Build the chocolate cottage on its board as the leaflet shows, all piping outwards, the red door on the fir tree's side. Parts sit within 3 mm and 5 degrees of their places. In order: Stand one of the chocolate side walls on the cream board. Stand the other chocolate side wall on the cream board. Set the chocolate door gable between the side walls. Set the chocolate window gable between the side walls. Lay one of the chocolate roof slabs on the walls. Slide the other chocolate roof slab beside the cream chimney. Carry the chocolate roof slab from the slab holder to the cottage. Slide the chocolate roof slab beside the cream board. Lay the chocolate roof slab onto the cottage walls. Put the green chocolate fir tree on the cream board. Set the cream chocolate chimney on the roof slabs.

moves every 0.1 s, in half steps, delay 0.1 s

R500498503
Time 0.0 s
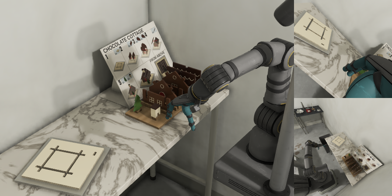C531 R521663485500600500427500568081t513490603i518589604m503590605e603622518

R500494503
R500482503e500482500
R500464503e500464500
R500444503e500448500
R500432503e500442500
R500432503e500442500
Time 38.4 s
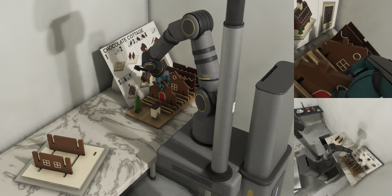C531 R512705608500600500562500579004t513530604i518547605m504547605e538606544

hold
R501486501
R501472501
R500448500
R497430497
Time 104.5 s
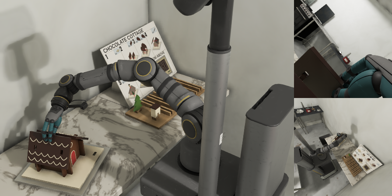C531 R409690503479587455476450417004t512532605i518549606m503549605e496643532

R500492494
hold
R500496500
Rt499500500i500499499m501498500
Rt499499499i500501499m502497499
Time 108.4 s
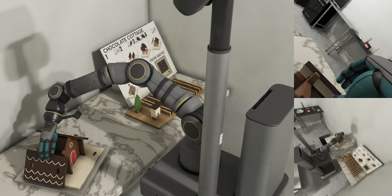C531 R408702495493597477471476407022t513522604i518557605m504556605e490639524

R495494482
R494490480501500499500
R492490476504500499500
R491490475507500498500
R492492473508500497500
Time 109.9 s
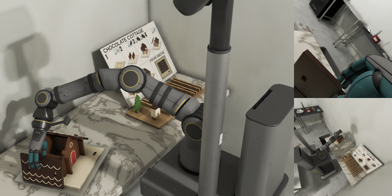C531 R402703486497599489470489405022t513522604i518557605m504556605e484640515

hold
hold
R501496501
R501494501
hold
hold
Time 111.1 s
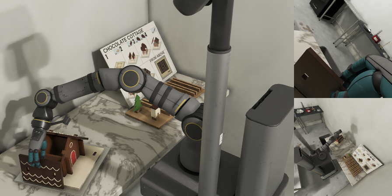C531 R402703486497599490470490405009t513529605i518551605m504550605e484640514

Rt500502500
Rt499504500m500497500
Rt499505499i500498500
Rt499506498i500497499m500496499
Rt499507497i500496499
Rt499507497i500496499m500496498
Rt499508497i500496499m500496497
hold
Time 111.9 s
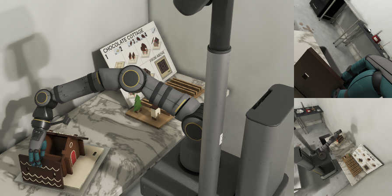C531 R402703486497599490470490405004t513531604i518548606m503548605e484640514

hold
R500486503
R500474503
R502456507494500503500
R507444513486500503500
R515444531470500508500
R522450546458500512500
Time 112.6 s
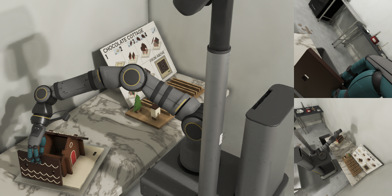C531 R402698486496599488470487405004t512531604i518548606m503548605e485639515

R526460556448500516500
R527466559448500516500
R522478552461498512500
R516486544476500508500
R510494527
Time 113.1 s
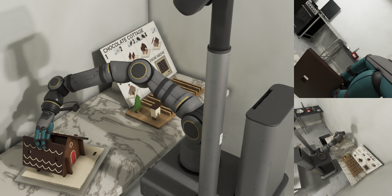C531 R406690495487591460473458414004t512531604i518548606m503548605e492641527

hold
hold
hold
hold
R502500507499496496500
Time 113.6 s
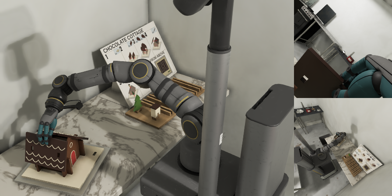C531 R407689498486588455474453416004t512531604i518548606m503548605e493643529

R503502511498494493500
R505504515500494492500
R506504517504496493500
R506504517508498494500
R506502517511498497500
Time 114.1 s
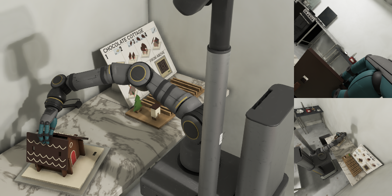C531 R408690500490589455474454415004t512531604i518548606m503548605e491645528

R504502513
R503500508506500500500
hold
hold
hold
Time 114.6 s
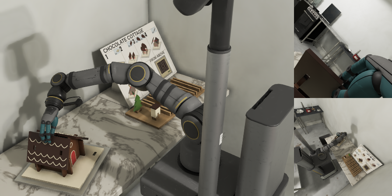C531 R408691502492591459474459413004t512531604i518548606m503548605e491645527

hold
R501498499499498499500
R501498501
hold
R501498504497500500500
R503498506496500501500
R503500506494500503500
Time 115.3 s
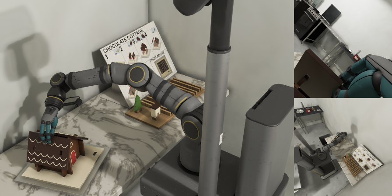C531 R408691502493591459475459413004t512531604i518548606m503548605e490645527

R504500507492500503500
R504502507492500503500
R503502508492500503500
R503502508493500502500
R502500507493500502500
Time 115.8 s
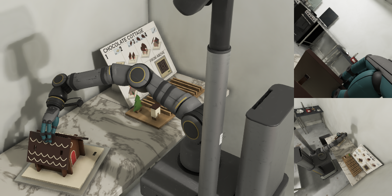C531 R409691503491589455475454415004t512531604i518548606m503548605e491647528

hold
R503498503
hold
hold
hold
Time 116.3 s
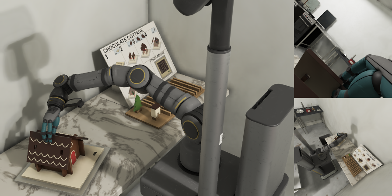C531 R409692504491587452476451416004t512531604i518548606m503548605e491648529

R501500504
R503504508
R504506513
R504508513497500500500
R504504510
R503502506
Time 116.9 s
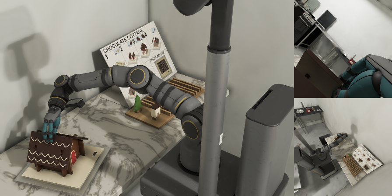C531 R409693505491587452476451416004t512531604i518548606m503548605e491649529

hold
hold
Rt499501500i500500499m500500501
Rt500501500i500500501m500499500
Rt500499500i500501500m500501500
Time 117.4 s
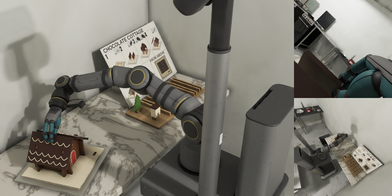C531 R409693505491587451476450417006t512530605i518548605m503548605e491650530

Ri500502500m500502500
Rt500498499i500503499m500503499
Rt500498500i500503500m500503500
Rt500496500i500503500
hold
hold
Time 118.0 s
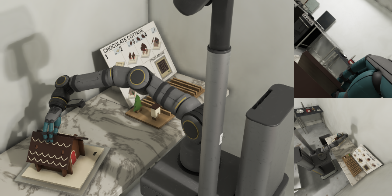C531 R409693505491587451476450417013t512526605i518552606m503551605e491650530

Ri500501500
R501498501503500500500t501500499
R501498501507502501500t501501499
R501498501511504503500
R501496501514506503500
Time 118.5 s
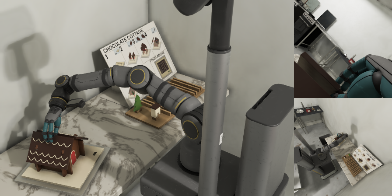C531 R409693506490588453475452416015t513524604i518553605m503551605e491649530

R501496501516506501500
R501494504517506500500t499501500
R503494508518504498500t499502500
R503492511520502497500
R504488513518500495500
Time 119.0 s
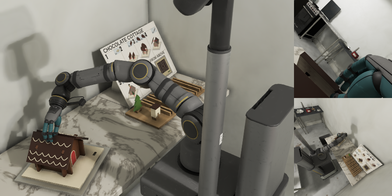C531 R409693507489592463472461412015t512525604i518553605m503551605e493644529

R504486513514500497500
R504478513508500497500
R504470510504500499500
R504454510
R507436510t501500500m500501500
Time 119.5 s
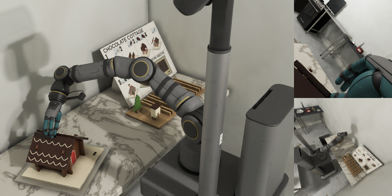C531 R410689509491595470471469409014t512526604i518553605m503551605e493640528

R522426526501508499500
R545428554503520497500m500501500
R572442584506540494500
R594462607507560493500
R605482618508578489500
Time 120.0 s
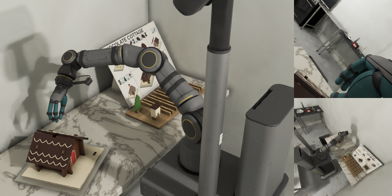C531 R415677516489596472464470412014t513526604i518553605m503553605e501631529

R610498625510586487500
R610510625507590484500
R608518627507592484500
R608524627504592484500
R608528627503592483500
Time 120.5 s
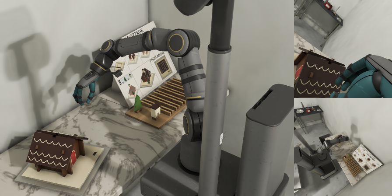C531 R436676539485598485420479444014t513526604i518553605m503553605e525613524

R608532627500592483500
R607534628497592483500
R606536627495592485500
R606540627495592485500
R604542625494590486500
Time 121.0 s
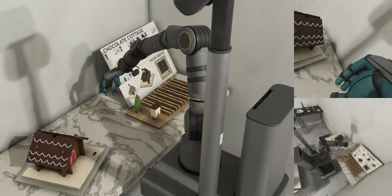C531 R459683567490599493401490509014t513526604i518553605m503553605e533607515

R603548624491588486500
R595550617491576489500
R587552606494558492500
R568550585497538494500
R545546557
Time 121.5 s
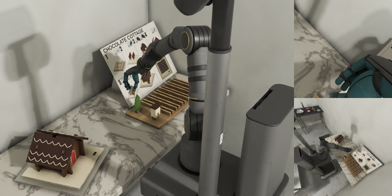C531 R479693589493599492418499558014t513526604i518553605m503553605e535608518

R523534531
R510520513
hold
R501504501500500500500
hold
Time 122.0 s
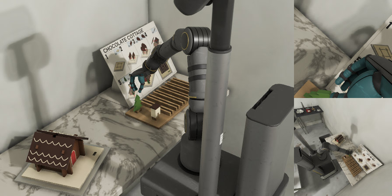C531 R483698595494599492422500562014t513526604i518553605m503553605e536611523

hold
R499508499t500498500i500501500m500502500
R497518497
R497532497
R497540497
R497540497
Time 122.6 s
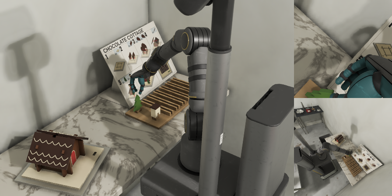C531 R483700594494599492422500562017t513524604i518554605m503554605e536612524

R497532497
R499520499
hold
hold
hold
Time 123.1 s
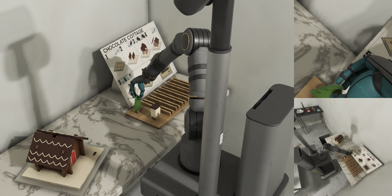C531 R483706594494599492422500562018t513524604i518554606m503555605e537614527

hold
hold
hold
R497500500
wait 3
Rt501505500i500495500m500493500
Rt501508500i500494500
hold
hold
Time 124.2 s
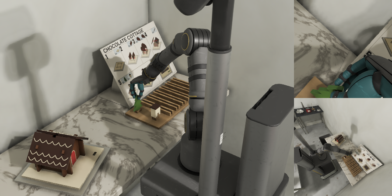C531 R483706594494599492422500562008t513529604i518550606m503549605e536614527

Rt500503500
Rt499504500i499497499m501499500
Rt499505500i499496499
Rt499506499i499495498m501498500
Rt499507498i500494498m501497500
Rt499507497i500494498m500496499
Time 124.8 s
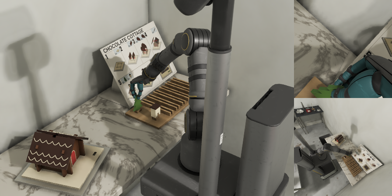C531 R483706594494599492422500562005t513531605i517548605m504548606e536614527

Rt499504497i500494498
hold
hold
hold
R500488500
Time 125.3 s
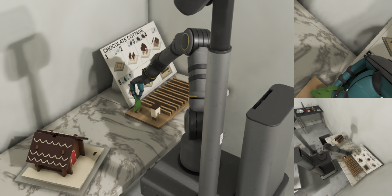C531 R483706594494599492422500562005t512529604i518546605m504547606e536614527

R499476499
R496462493
R490454482
R475454454
R460460426
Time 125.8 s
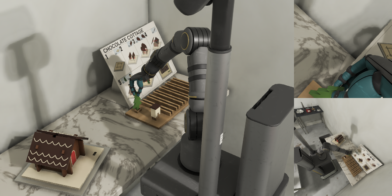C531 R482701592494599492422500562005t512529604i518546605m504547606e536612524

R443470395
R431478375
R425486364500494500500
R424490360500488500500
R425494358500476500500
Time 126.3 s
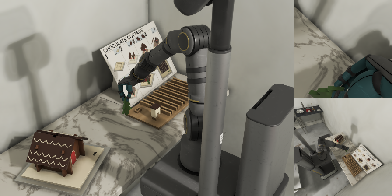C531 R471696574494599492421500562005t512529604i518546605m504547606e533605510

R424496357497466500500
R424500357497458500500
R422504359497456500500
R424508360500460500500
R425512361500466500500
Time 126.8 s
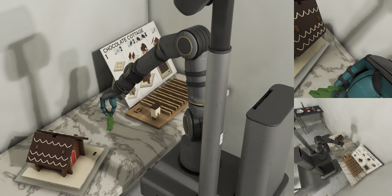C531 R455695543496599491409500541005t512529604i518546605m504547606e530602500

R433516374
R443522392
R458526426499496501500
R474526455
R487520479
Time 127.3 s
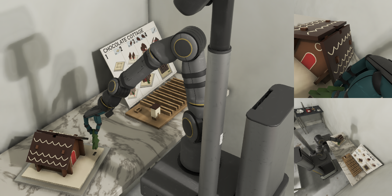C531 R443699522497599490405500530005t512529604i518546605m504547606e526603499

hold
hold
hold
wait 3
R501500504
hold
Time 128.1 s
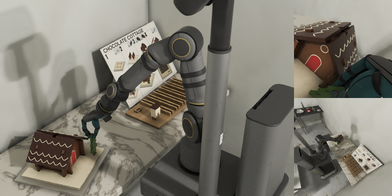C531 R442701520497599490405500530005t512529604i518546605m504547606e525603501

hold
hold
hold
R500500500503502500500
R500502500506506500500
R499504499507508501500
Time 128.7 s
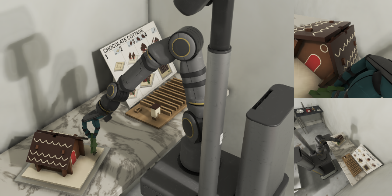C531 R442702520497599490405500530005t512529604i518546605m504547606e525603501

R499504499509510503500
R500506500
R500510500
R501514501
R500516503
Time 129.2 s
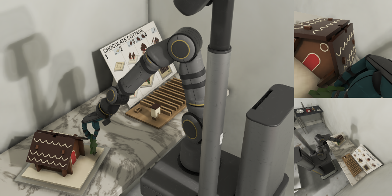C531 R442703520495600495406497535005t512529604i518546605m504547606e524603498

R500518503
R500518503
hold
hold
R500502500
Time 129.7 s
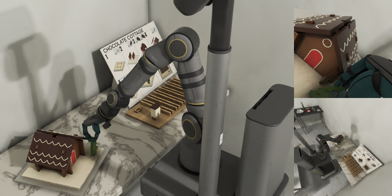C531 R442706520495600495406497535005t512529604i518546605m504547606e522604501

hold
hold
hold
Rt500501500i500501500m500501500
Rt501500500i500499500m500499500
Rt500499500i500501500m500501500
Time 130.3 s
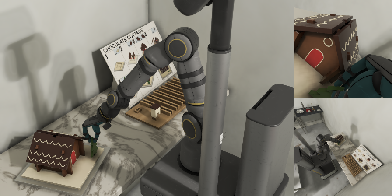C531 R442706520495600495406497535006t512529604i518547605m504548606e522604502

Rt500498500i500501500m500501500
Rt500498500i500502500m500503500
Rt500497500i500503500m500503500
Rt500499500i500504500m500504500
hold
hold
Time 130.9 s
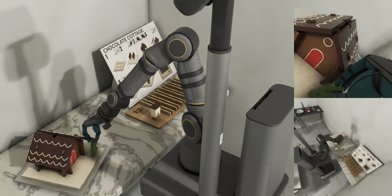C531 R442706520495600495406497535012t512526604i518550605m504551606e522604501

Rm500502500
R501498501
hold
R501492501
R503482500
R504468504t501500500
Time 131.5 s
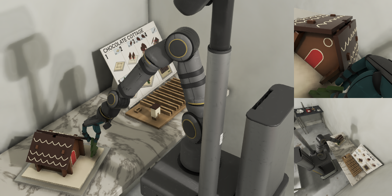C531 R442706520495600495406497535014t512526604i518552605m504553606e522604501

R507458513i500501500m500499500
R516454535500504500500
R532460564501508499500
R551468594503514497500
R570478615503520497500
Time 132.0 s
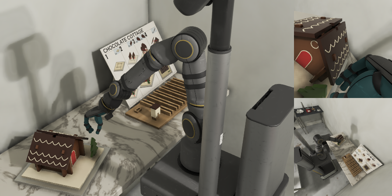C531 R445698525495600496407497537014t513526604i518553605m504552606e527602496

R584484626504526496500
R597490630503528494500
R606494627503528494500
R613498622503528494500
R618504617503526494500
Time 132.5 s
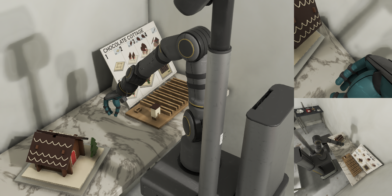C531 R462696549498600498415499552014t513526604i518553605m504552606e531601495

R622506610503522494500
R628510604503516497500
R632514597
R629518585501504499500
R619522573
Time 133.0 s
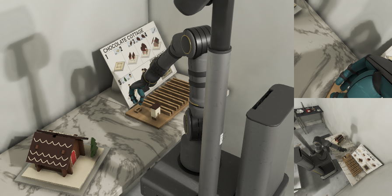C531 R487697570499600499421500562014t513526604i518553605m504552606e534602499

R594526552
R564530534
R536526518
hold
hold
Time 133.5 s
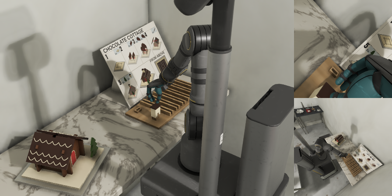C531 R502702578500600500422500562014t513526604i518553605m504552606e537604507

R500502500
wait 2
R499502501t500497500i500503500m500503500
R499504501t500492500i500508500m500509500
R499506501t500487500i500513500m500513500
R499508501t500489500m500511500
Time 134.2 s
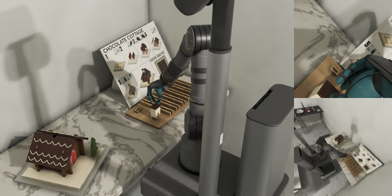C531 R503703578500600500422500562020t513523605i518556605m504556606e537604508

R499510501
R499516501
R500530500
R500544500
R500546500
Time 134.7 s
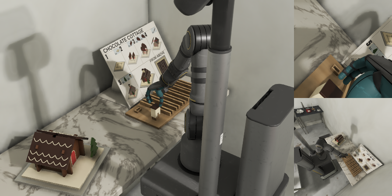C531 R502706578500600500422500562041t513512605i518566605m504567606e538605510

R500540500
R499526499
R500514500
hold
hold
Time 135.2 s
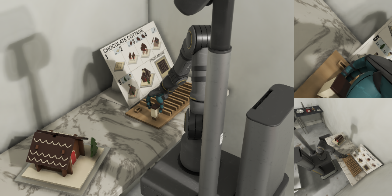C531 R502713578500600500422500562042t513512605i518566605m504567606e539607515

hold
Rt501507500i500494500m500494500
Rt501511500i500491500m500490500
Ri500492500
Ri500495500
hold
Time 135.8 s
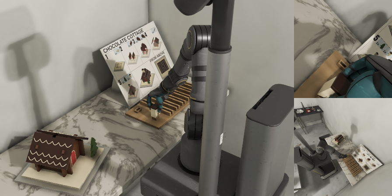C531 R503713578500600500422500562025t514521605i518559605m504558606e539607515

Rt500503500i500497500m499498499
Rt500505499i500497500m499497498
Rt501506499i500496500m499496498
Rt501508498
Rt500508498i500495499m501497499
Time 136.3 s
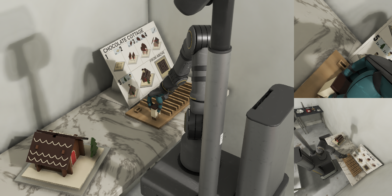C531 R502713578500600500422500562022t514522605i518557606m503557605e539607515

Rt500509497
hold
hold
R499488501
R497472500
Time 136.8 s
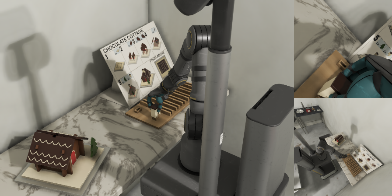C531 R502713578500600500422500562022t514522604i518557606m504557605e539607515

R489452497
R476436491
R444426477
R413424461
R386428445501496501500
